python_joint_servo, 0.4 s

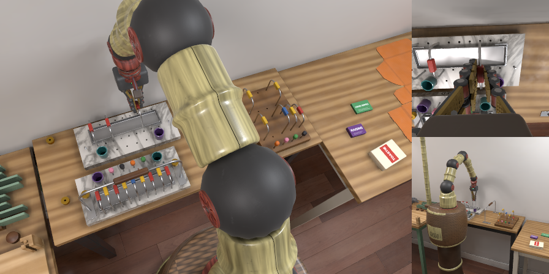R joints -10 35 31 75 0 39 4, 664 113 125, -1 -1 -100, 11 -99 1, 11. Torso joints 412. Base. Camera 85 142 1005, 40 -22 -89, -30 -95 10
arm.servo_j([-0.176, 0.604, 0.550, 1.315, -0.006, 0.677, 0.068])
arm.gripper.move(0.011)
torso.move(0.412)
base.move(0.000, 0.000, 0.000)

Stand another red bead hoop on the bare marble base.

arm.servo_j([-0.175, 0.635, 0.564, 1.303, -0.002, 0.636, 0.064])
arm.gripper.move(0.000)
